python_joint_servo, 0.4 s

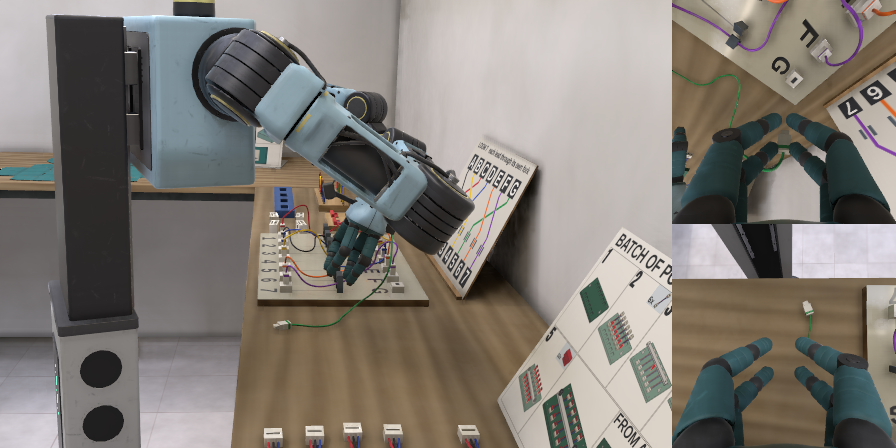R joints 51 21 -73 103 81 -101 5, 295 -10 120, -43 6 -90, 27 96 -7, 23, tips 18 -20 131, 19 20 131, -19 20 131, -19 -20 131. L joints 81 56 -94 112 86 -59 -104, 465 137 163, 14 -35 -93, 93 37 0, 4, tips 18 10 131, 19 -10 131, -19 -14 132, -19 13 132. Torso joints 761. Base. Camera -218 -1172 509, 38 89 -24, 92 -39 3
right.servo_j([0.896, 0.363, -1.277, 1.798, 1.412, -1.764, 0.088])
right.gripper.move(0.023)
right.move_thumb(0.018, -0.020, 0.131)
right.move_index(0.019, 0.020, 0.131)
right.move_middle(-0.019, 0.020, 0.131)
right.move_ring(-0.019, -0.020, 0.131)
left.servo_j([1.405, 0.980, -1.638, 1.948, 1.495, -1.037, -1.811])
left.gripper.move(0.004)
left.move_thumb(0.018, 0.010, 0.131)
left.move_index(0.019, -0.010, 0.131)
left.move_middle(-0.019, -0.014, 0.132)
left.move_ring(-0.019, 0.013, 0.132)
torso.move(0.761)
base.move(0.000, 0.000, 0.000)

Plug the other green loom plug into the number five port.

right.servo_j([0.843, 0.104, -1.307, 1.394, 1.480, -1.721, -0.173])
left.servo_j([1.405, 0.979, -1.638, 1.947, 1.495, -1.037, -1.811])
left.gripper.move(0.003)
left.move_thumb(0.018, 0.009, 0.131)
left.move_middle(-0.019, 0.009, 0.122)
left.move_ring(-0.019, -0.010, 0.121)
